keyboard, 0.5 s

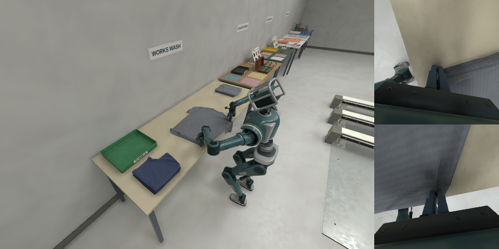R 479 1096 1434, 1 100 0, 62 0 78, 7. L 113 1083 1034, -17 99 3, -47 -11 88, 4. Base. Camera 1110, -1 62 78, 100 2 0

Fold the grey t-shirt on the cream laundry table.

R> a1 r4 s1 x6 L> z2
